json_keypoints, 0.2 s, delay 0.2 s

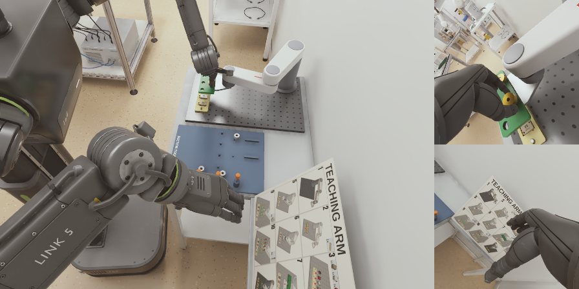R 443 -301 355, 0 0 -100, 100 0 0, 81, tips 13 -10 103, 18 89 104, 3 90 105, -11 90 102, -24 88 86. L 479 265 121, -1 1 -100, -20 -98 -1, 11, tips 12 -23 104, 13 -56 105, 6 -38 53, -8 -35 47, -18 -35 43. Base. Camera 439 -487 807, 5 57 -82, 100 -5 2
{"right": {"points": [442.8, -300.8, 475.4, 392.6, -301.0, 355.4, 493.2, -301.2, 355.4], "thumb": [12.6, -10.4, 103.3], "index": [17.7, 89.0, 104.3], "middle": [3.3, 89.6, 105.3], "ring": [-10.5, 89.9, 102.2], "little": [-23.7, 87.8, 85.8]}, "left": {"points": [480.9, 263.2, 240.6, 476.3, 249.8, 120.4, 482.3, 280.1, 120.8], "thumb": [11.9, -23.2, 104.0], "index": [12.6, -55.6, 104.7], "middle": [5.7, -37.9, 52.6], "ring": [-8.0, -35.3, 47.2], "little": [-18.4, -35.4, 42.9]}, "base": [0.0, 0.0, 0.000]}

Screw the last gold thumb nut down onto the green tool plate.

{"right": {"points": [443.2, -300.6, 475.3, 392.9, -300.9, 355.3, 493.5, -301.1, 355.3], "thumb": [12.5, -10.3, 103.3]}, "left": {"points": [477.6, 265.4, 240.9, 473.4, 256.5, 120.9, 482.2, 274.5, 121.0], "thumb": [13.8, -33.8, 101.2], "index": [14.2, -45.5, 101.7], "middle": [5.7, -37.4, 53.3], "ring": [-8.1, -35.4, 47.0], "little": [-18.1, -35.5, 43.0]}, "base": [0.1, 0.0, 0.000]}
